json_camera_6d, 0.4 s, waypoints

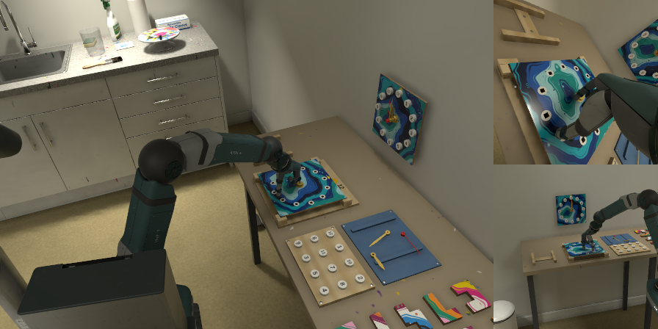R 140 77 1244, 2 83 56, 72 -40 56, 47, tips 16 0 124, 17 82 126, 6 43 74. Base. Camera 872, -9 -79 -61
{"arm": {"position": [0.140, 0.077, 1.244], "rotation": [-0.690, -0.392, 0.608, 0.723, -0.398, 0.564], "gripper": 0.047, "thumb": [0.016, 0.000, 0.124], "index": [0.017, 0.082, 0.126], "middle": [0.006, 0.043, 0.074]}, "base": [0.000, 0.000, 0.000]}

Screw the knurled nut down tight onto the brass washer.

{"arm": {"position": [0.152, 0.071, 1.245], "rotation": [-0.679, -0.399, 0.616, 0.733, -0.399, 0.550], "gripper": 0.057, "thumb": [0.016, 0.000, 0.124], "index": [0.017, 0.102, 0.123], "middle": [0.006, 0.043, 0.075]}, "base": [0.000, 0.000, 0.000]}
